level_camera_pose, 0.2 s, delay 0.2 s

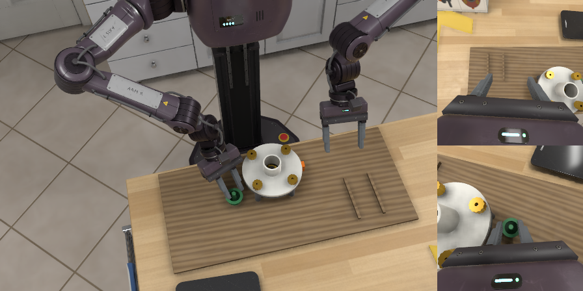R -66 1300 657, 33 82 -47, -82 0 -57, 32. L 229 1181 716, 5 84 -54, -100 0 -9, 76. Base. Camera 1366, -7 85 52, 100 8 0
R483825414533582453418500443032 L557795429505584446400500491076 B500500500

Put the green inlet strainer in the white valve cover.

R484829414533582453418500443032
